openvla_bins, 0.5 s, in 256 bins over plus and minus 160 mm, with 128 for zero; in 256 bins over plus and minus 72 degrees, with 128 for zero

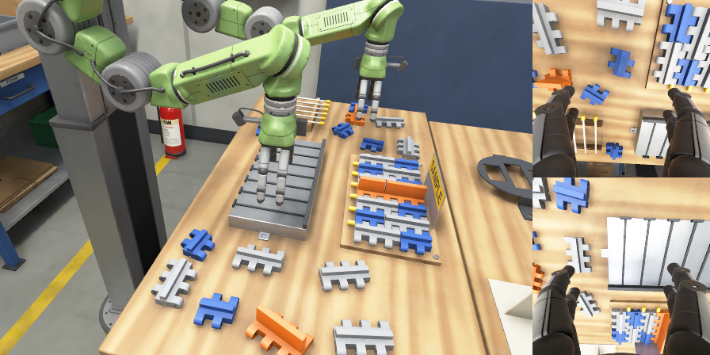R 21 -3 779, -3 82 58, 18 -57 81, 126, tips 18 -74 147, 18 74 147, -18 74 147, -18 -74 147. L 285 -208 1081, -3 82 58, -17 57 -81, 126, tips 18 74 147, 18 -74 147, -18 -74 147, -18 74 147. Base. Camera 1434, 3 -82 -58

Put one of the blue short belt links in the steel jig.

128 128 128 128 128 128 255 128 128 128 128 128 128 128 128 128 128 128 128 128 128 128 128 128 128 255 128 128 128 128 128 128 128 128 128 128 128 128 188 170 124
